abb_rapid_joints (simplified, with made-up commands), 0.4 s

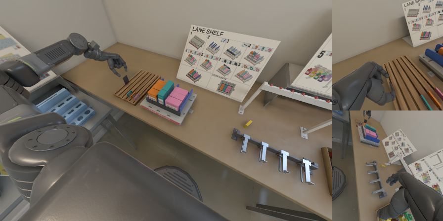R joints 94 107 -69 120 119 -76 -29, 294 -401 210, 0 0 -100, 71 70 1, 79, tips 15 0 124, 24 94 126, 6 94 125, -10 40 66, -21 39 60. L joints 61 91 -62 80 120 -54 -15, 439 544 105, 0 -35 -94, -100 1 -1, 26, tips 15 -18 124, 15 -76 125, 6 -43 74, -10 -40 66, -21 -39 60. Torso joints 270. Base. Head 29 52. Camera 83 37 499, 49 30 -82, 49 -87 -3
T_ROB_R: MoveAbsJ [94.4,106.8,-69.5,120.1,119.0,-75.9,-28.9], v10, fine, tool0;
T_ROB_R: g_MoveTo 78.8;
T_ROB_R: Set_thumb [14.7,-0.3,124.4];
T_ROB_R: Set_index [23.7,93.5,125.5];
T_ROB_R: Set_middle [6.3,93.5,125.4];
T_ROB_R: Set_ring [-9.7,40.2,65.9];
T_ROB_R: Set_little [-21.5,39.1,59.5];
T_ROB_L: MoveAbsJ [61.4,90.8,-61.6,80.0,119.9,-54.5,-14.8], v10, fine, tool0;
T_ROB_L: g_MoveTo 26.3;
T_ROB_L: Set_thumb [15.0,-18.2,124.2];
T_ROB_L: Set_index [15.0,-75.6,125.4];
T_ROB_L: Set_middle [6.2,-43.5,74.2];
T_ROB_L: Set_ring [-9.9,-40.2,65.9];
T_ROB_L: Set_little [-20.7,-39.2,59.7];
Set_torso [269.9];
Set_base [0.0,0.0,0.0];
Set_head [29.3,52.1];

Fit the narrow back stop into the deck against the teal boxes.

T_ROB_R: g_MoveTo 79.2;
T_ROB_R: Set_thumb [14.7,-0.1,124.4];
T_ROB_R: Set_index [23.6,93.4,125.5];
T_ROB_R: Set_middle [6.3,93.7,125.4];
T_ROB_R: Set_ring [-9.7,40.2,65.8];
T_ROB_R: Set_little [-21.0,39.1,59.0];
T_ROB_L: MoveAbsJ [61.4,90.6,-61.5,80.1,119.6,-54.4,-14.7], v10, fine, tool0;
T_ROB_L: g_MoveTo 26.4;
T_ROB_L: Set_thumb [14.8,-18.4,124.2];
T_ROB_L: Set_index [14.9,-75.5,125.4];
T_ROB_L: Set_middle [5.4,-43.6,74.5];
T_ROB_L: Set_ring [-10.0,-40.2,65.6];
T_ROB_L: Set_little [-20.4,-39.2,59.7];
Set_base [-0.1,0.1,0.0];
